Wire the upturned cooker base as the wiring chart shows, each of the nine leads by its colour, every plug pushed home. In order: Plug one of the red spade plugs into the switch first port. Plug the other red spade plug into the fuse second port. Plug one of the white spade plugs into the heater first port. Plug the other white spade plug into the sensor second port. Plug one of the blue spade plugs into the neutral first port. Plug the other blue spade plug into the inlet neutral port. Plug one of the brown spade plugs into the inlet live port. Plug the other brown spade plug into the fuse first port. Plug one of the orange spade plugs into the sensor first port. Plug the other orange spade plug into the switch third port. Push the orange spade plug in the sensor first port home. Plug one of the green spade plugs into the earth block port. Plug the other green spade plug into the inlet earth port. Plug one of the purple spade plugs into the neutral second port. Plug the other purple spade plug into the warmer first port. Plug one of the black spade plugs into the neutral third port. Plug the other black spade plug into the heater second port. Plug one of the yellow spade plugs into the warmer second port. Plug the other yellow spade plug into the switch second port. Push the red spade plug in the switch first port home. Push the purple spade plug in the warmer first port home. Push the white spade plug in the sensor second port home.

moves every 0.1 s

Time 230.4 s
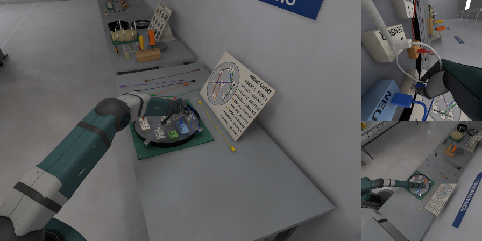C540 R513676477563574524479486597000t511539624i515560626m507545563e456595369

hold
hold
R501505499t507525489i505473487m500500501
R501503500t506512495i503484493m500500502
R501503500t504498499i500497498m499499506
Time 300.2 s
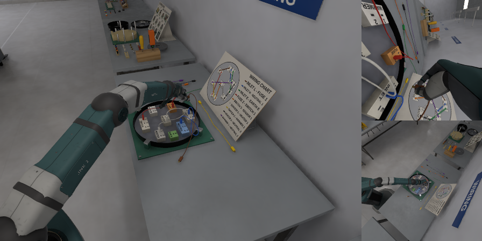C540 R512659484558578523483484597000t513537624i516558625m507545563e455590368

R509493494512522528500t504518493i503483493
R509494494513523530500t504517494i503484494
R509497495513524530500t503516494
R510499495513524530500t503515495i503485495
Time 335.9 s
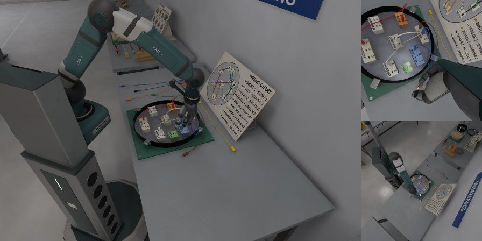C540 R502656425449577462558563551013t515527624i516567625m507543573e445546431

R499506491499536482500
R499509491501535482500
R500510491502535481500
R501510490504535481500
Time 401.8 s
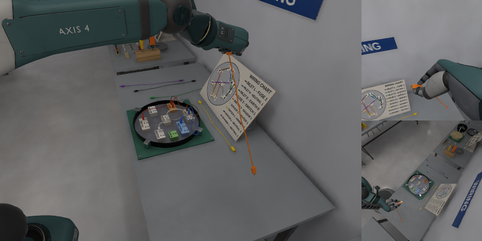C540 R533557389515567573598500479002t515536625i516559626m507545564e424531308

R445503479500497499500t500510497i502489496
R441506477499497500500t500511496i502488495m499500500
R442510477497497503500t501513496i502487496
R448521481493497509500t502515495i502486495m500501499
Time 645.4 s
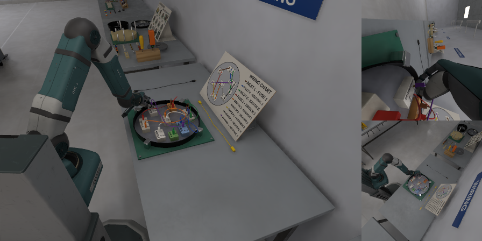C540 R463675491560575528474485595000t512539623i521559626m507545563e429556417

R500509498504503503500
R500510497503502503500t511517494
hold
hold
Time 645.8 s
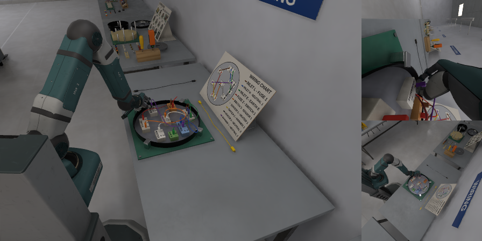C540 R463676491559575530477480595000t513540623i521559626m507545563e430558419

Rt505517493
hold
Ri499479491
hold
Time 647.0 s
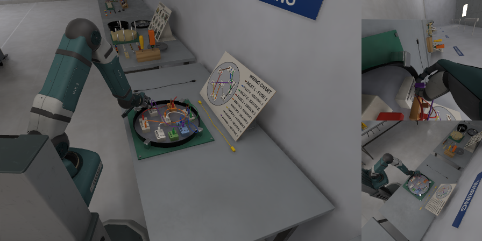C540 R463676491559576527474487596003t513536623i524562626m507545563e430557418

R498495504491495496500t501497500i499501500m500499503
R499496501496498499500i498500500
hold
Ri498500500m500500502
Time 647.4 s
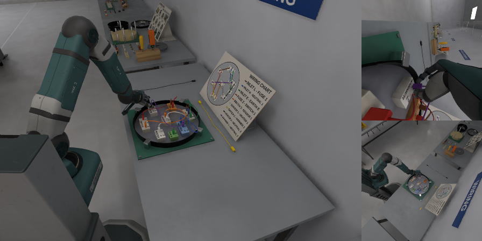C540 R463674491560576524470493595005t514533623i522562626m507544566e428555416

Rt501499501i497500500m500500505
Ri496500500m499500506
Rt501502501i495496500m499500507
Rt500504501
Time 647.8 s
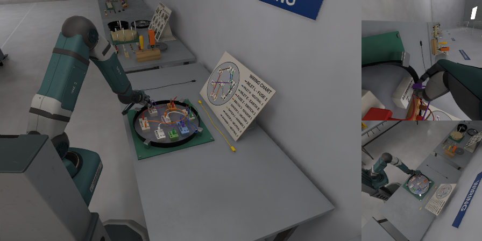C540 R463674491560576524471493595004t515533624i517561626m506544573e428555416

Rt500505500i498494500
Rt500501499i499497499
Rt502510496i502488496m500500499
Rt503520492i504480491m500500497
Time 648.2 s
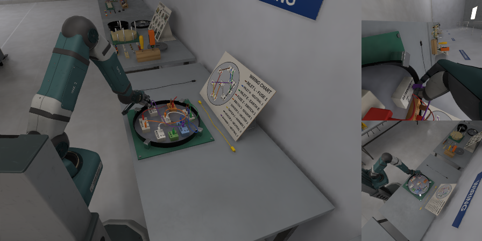C540 R463674491560576524471493595001t515535624i516558626m506544574e428555416

Rt503527489i505475488
Rm500500497
Rm500500497
Rm500500497
Rm500500497
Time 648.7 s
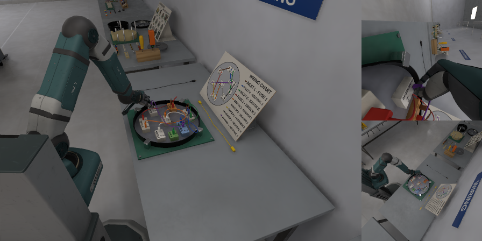C540 R463675491560576524471493595000t515535624i516557625m506544569e429555416

R500500500501500500500
R500502499506502501500m500500497
R501503497510505503500
R501505497510505504500
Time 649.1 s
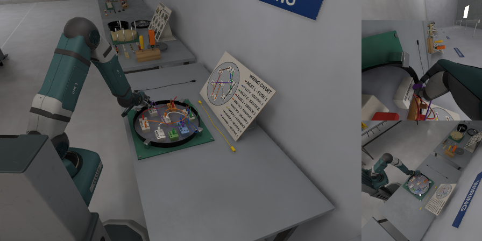C540 R463675491559575528475484595000t513536624i516557625m506544566e429556417

R501506498507504504500m500500497
R500508498505503503500
R500508499503502503500
R501507499
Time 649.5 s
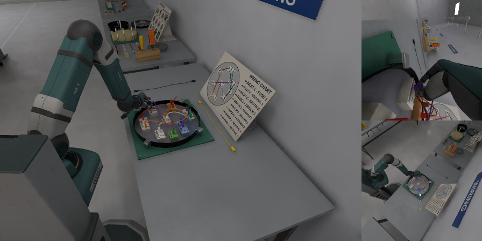C540 R463676491558575532479476595000t511536623i516557625m506544564e430558419

R501505499500501501500t508524490m500501499
hold
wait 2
R500503500t504512496i502487495
R500501500t500499500i500499500
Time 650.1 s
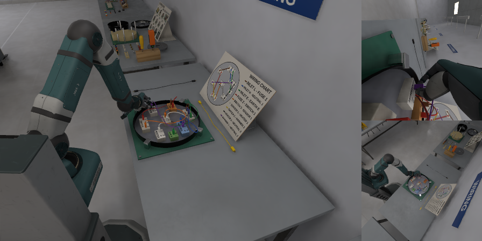C540 R463676491557576532480476595000t511536623i516558625m506545563e430558419

R500501501t500498500i500502500
R500499500500500500500t500496500i500504500
R496495499t502493500i500508499m500500502
R491488498500499501500t503492501i499508500m500498507
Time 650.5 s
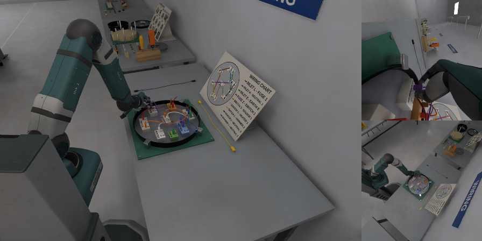C540 R462675490557576532479476595009t512531623i516564625m506545564e430557418

R484474497500498501500t503494501i499505500m500499505
R480463498499497502500t503498501m500499507
R480460512496497505500m500500505
R483464531491498509500t501500500i500499500m500500505
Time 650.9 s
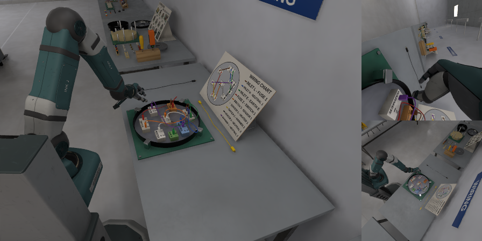C540 R454661493552580531477478595014t515527625i515568625m506543572e424547409

R484474551485499512500
R484482560482500514500m500500502
R483489553483501512500
R485492538487501509500
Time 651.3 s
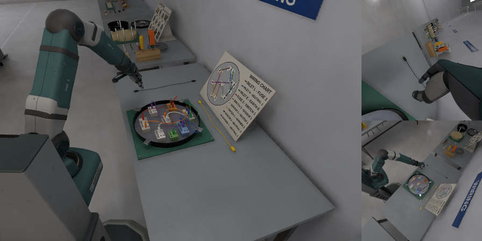C540 R448654514537592511480497598013t515527624i515567625m506543574e420549413

R490495520493500504500
hold
R498500501500500500500
hold
hold
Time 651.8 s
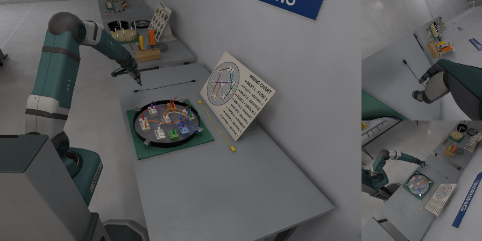C540 R446653517535593507480500598014t515527624i515567625m506543574e420552416

hold
hold
R496505508500499500500
R492511519500498500500
R485518532500496500500
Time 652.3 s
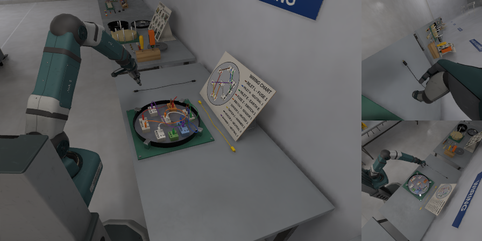C540 R445655520535593507478501598014t515527624i515567625m506543574e420555419

R479522542500495500500
R474524546500494500500
R472525546501495500500
R472525542501495500500
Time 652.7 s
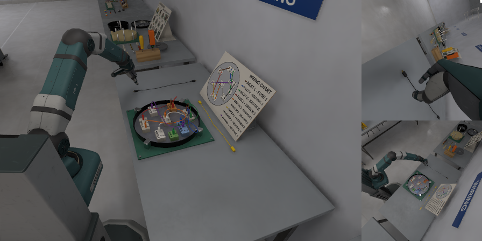C540 R435665538534594509471501596014t515527624i515567625m506543574e417570431

R475526537501495500500
R483528526
R491530514
R498525505
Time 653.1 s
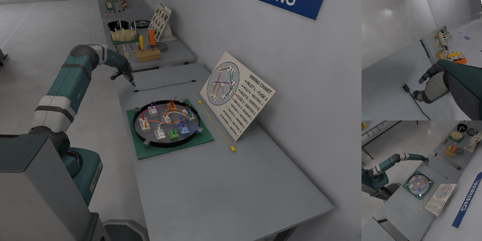C540 R429676549534594511467501594014t515527624i515567625m506543574e415586439

R500519502
R500510501
R500504500
hold
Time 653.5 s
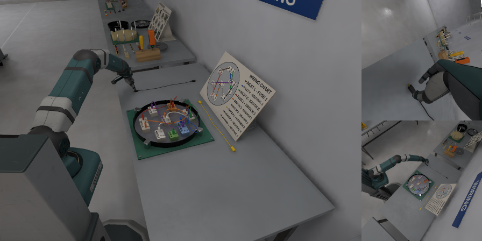C540 R429681550534593511467500594014t515527624i515567625m506543574e415589441

hold
hold
R503505501
R505510502500501500500t501507499i501494499m500500499
R506515502t500503500i500497500m500501500
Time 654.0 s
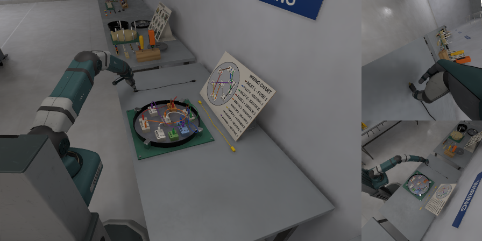C540 R430684551534593511468500595010t515529624i516564625m506543574e416591441

R505515502t501509498i501491498m500500499
R503513501t500499500i500501500m500500501
R501510501501500500500
R500506500i499504501
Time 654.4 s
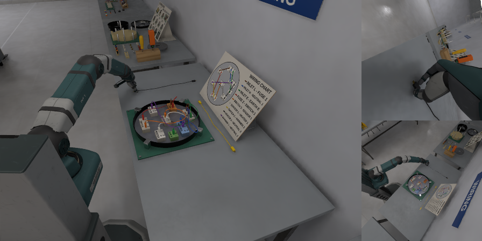C540 R431688551534593512468500595006t515532623i516562624m506543574e416595442

Ri499503501
Rt500502500i500498500m500500499
Rt501507499i501494499m500500497
Rt501509498i501492498
Rt501509498i501491498m500500497
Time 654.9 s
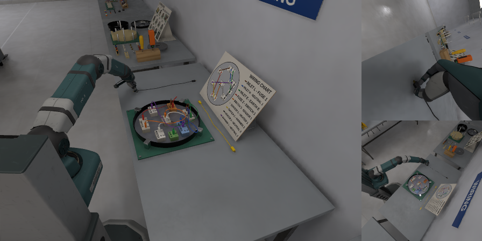C540 R431688551534593512468499595002t515535623i516560624m506544572e416595442

Rt501507498i501491497m500500497
Rm500500497
Rt501507498m500500497
Rm500500497
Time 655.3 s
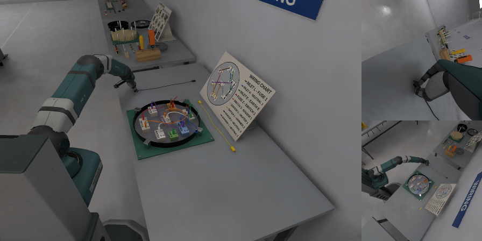C540 R431688551534593512468499595000t515536623i516560624m507544568e416595442

Rm500500497
Rm500500497
R500503499
R500500500m500500497
R499495501
R495490502499499500500
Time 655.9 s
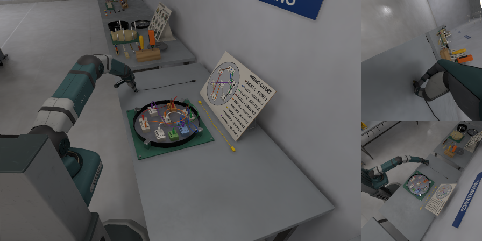C540 R431688551534593512468500595001t515536623i516560624m507544564e416595442

R487490506499498500500t501504499i501495499m500501499
R481497508499497500500t500501500i500498500m500501500
R485506507m500500501
R492510503500499500500m500500502
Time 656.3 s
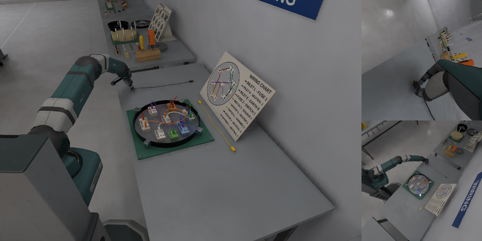C540 R425686554534593511465501594002t515535624i516560625m507545563e414597443

R497507501t500503499i500497499m500500502
hold
Rm500500501
hold
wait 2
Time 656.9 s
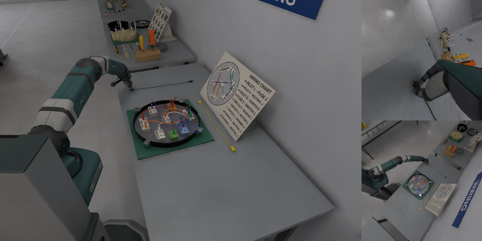C540 R424688554533593512465501594002t515535623i516560625m507544565e413599443

R501501500499505504500t500502500i500498500m500500501
R501502500498511509500m500500502
R502502501497519515500
R503503501497525519500
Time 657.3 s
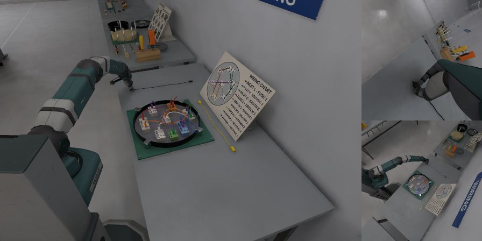C540 R424688554523597506479499598002t514535624i516560625m507544567e414601443

R504504501498528521500
R505504500500529522500
R505504499502530522500t503503500m499500501
R505504498504530522500
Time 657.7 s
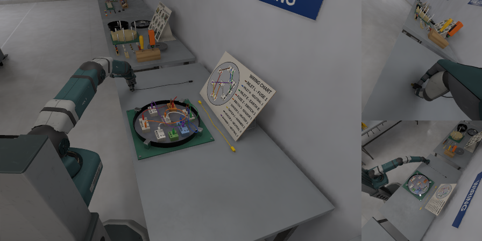C540 R425688554494600502519499598002t512535624i516560625m507544567e416602443

R504505498507529521500t504503499i500497499
R503505497510528521500
R503506497512527521500
R504506497515525522500
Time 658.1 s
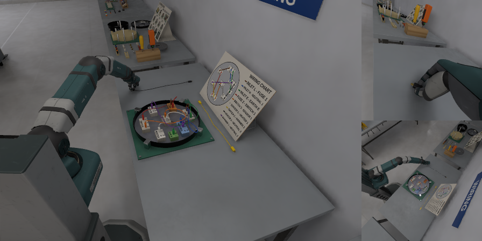C540 R425688554469593522556499583001t515536623i516561625m506544568e417596442

R504507497518523521500
R504508497520521521500
R504508497523518521500
R504509497524515520500
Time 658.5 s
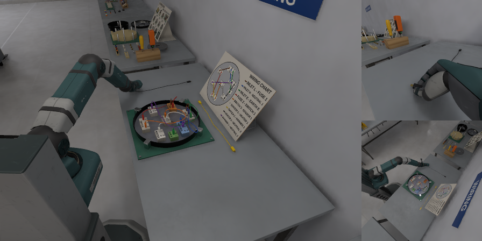C540 R426689554456570557578498562002t517535624i516560625m506544568e418594442

R504508497521511517500
R503507498515507512500t498503500
R501505499508503506500
R500503499503501502500
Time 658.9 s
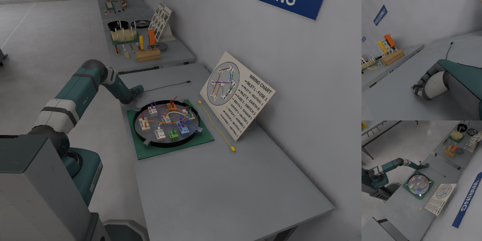C540 R427689554454546576585500553002t517535624i516559625m506544568e419600443

R500503500
hold
Rt498505498i501496499
R500502500t498509497i501492498
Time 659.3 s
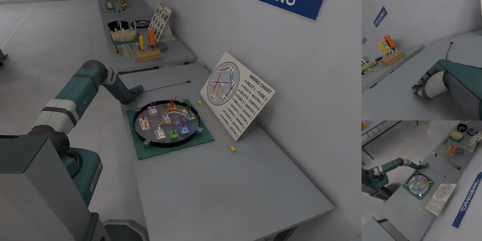C540 R427689554453545576585500552002t517535624i516559625m506544568e419600443

R500500500t499514495i502488496m500500498
R500493500m500500497
R501484499i502488496
R505469498500501500500t499508497i501492497m500500497
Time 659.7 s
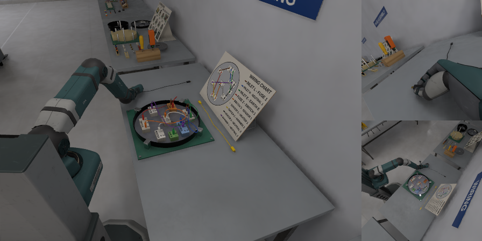C540 R427686554454546576585500552000t515536624i516559625m506544565e419598442

R511458496498501499500t500505499i501495499m500501498
R518448495497502498500
R523444493497503498500
R525442491497503498500t501506498i501494498
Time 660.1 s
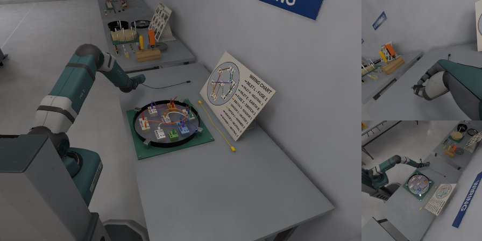C540 R434667552456549576587500550002t514536624i516560625m506545563e421581436

R525443490496503498500t501508497i501492497
R526442490496503498500t501509497i501491497
R525442490496503498500t501510497i501490497
R525442490496503498500t501512496i501489496
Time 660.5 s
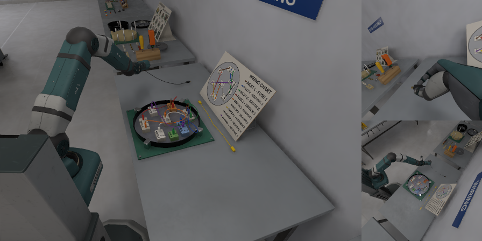C540 R444643548461554575589500546001t515536624i516559625m506545563e423564426

R524443489496503498500t501507498i501493498m500500499
R525443489496503498500t501505499i501495499
R526443488497503498500m500499500
R529445489497503498500m500499501
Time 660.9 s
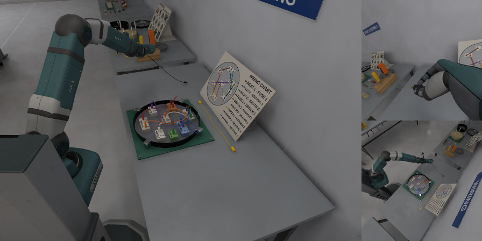C540 R455620543465558574590500543002t515536624i516560626m506545563e424552415

R533446489497504498500
R535448489496504499500
R535448488496504499500
R535448487497505499500
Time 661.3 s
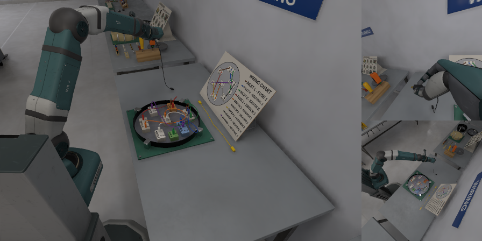C540 R468598538471563572593500538001t515536624i516560626m506544564e426547408

R535450485497505499500
R536457475498506499500
R535465464498506499500
R532472452499507499500
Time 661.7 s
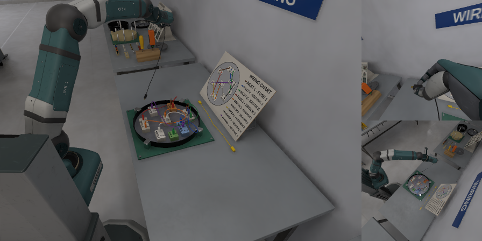C540 R483581529477565572595500530001t515536624i516560626m506544564e428543401

R530477446499508500500t501507498i501493498
R527480443499508500500t501508497i501491497
R525481443499508500500t501510497i501490497m500501500
R522481442499508500500t501511497i501489496m500501499
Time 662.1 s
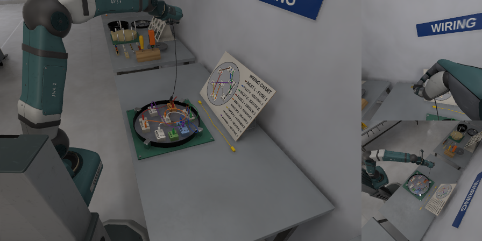C540 R494571506486566574598500519001t515536624i516559625m506544564e424535386

R520481442499509500500t501512496i502487495
R517480442499508500500t501513496
R515480443499508500500
R512480443499508500500
